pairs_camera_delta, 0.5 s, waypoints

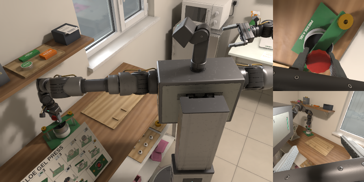R 514 -304 1188, -98 18 13, -11 -89 44, 110. L -515 183 1364, 7 74 67, -90 -24 35, 49. Base. Camera 1156, -7 -74 -66

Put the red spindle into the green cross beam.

R: position x=+0 y=-1 z=+0 | L: position x=+2 y=+2 z=+2 rotation rx=+4.2 ry=+51.1 rz=+45.5 grip=-5 | base forward=+1 left=+0 turn_left=+0.0
